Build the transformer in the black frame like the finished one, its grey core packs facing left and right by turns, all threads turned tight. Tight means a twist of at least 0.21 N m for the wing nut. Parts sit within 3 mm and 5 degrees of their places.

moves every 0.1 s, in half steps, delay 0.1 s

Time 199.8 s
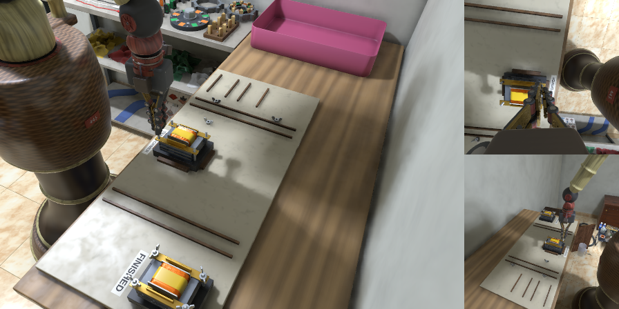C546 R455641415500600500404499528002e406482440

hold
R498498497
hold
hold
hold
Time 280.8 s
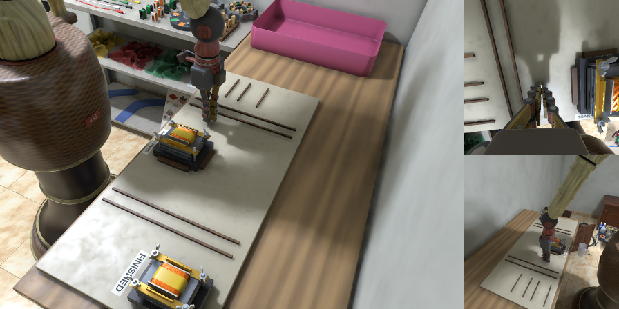C546 R485659446500600500450500413002e431500454

hold
R497484499
R497468499
R497444499
R496428498500498500500
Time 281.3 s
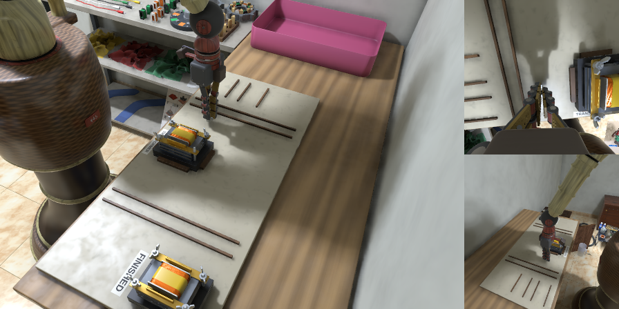C546 R485655446500600500450500413002e429498454

R497426492500496500500
R497438481500490500500
R493458461500478500500
R490474439500466500500
R486482418500454500500
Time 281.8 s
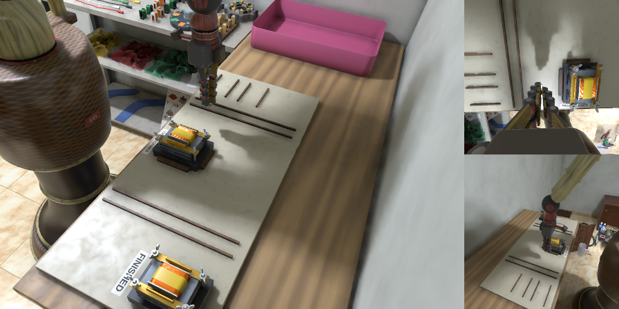C546 R484640440500600500461500408002e420489453

R484482405498444501500
R482482399498440501500
R483482400497442499500
R484484409497446499500
R485488421497452499500
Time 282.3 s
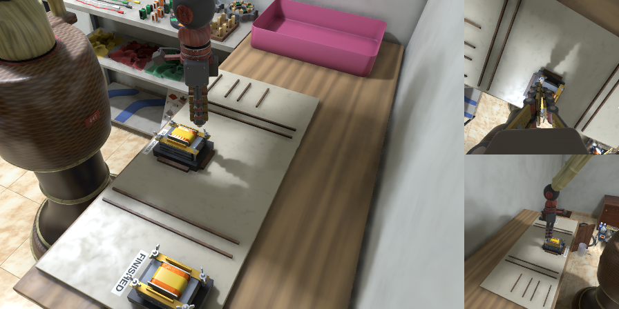C546 R480636415501600501511501401002e416488442

R487504439498464501500
R491520458498474501500
R495526479497486499500
R497520492
R497508499
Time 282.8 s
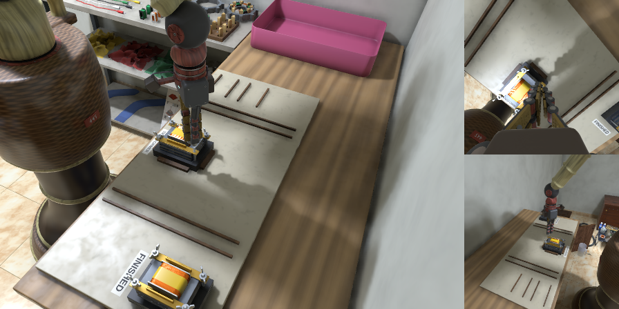C546 R478640403500600500536500407002e417490434

hold
hold
hold
hold
hold
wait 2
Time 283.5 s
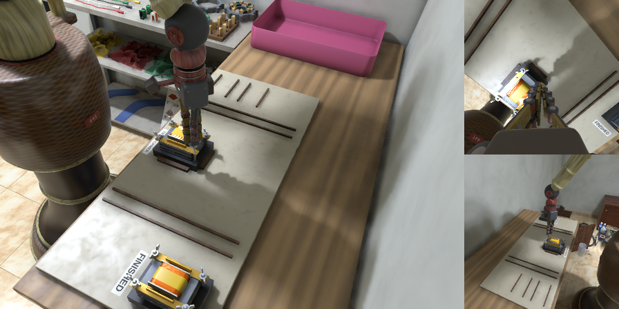C546 R478641403500600500536500407002e418491434

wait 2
R498498501
R498500501
R498502501
R497502499
R497502499
R497502499
R497504499
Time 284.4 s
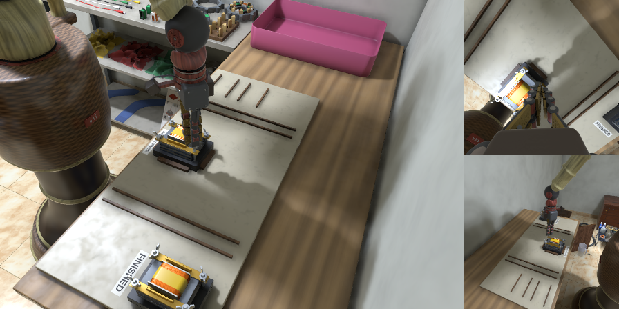C546 R478642403500600500536500407002e418492434

hold
hold
hold
R500500500
hold
hold
